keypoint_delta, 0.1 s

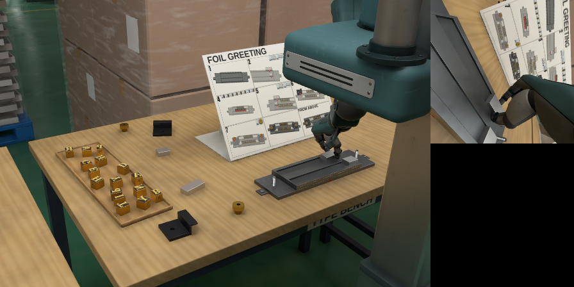R 324 562 1138, 39 88 25, -54 0 84, 11, tips 15 28 125, 15 65 126, 7 44 71. Base. Camera 1450, 1 43 90, 100 -1 0

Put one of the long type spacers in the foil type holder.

R502501500498500506502500499t500501500i500499500m500500500 B500500500
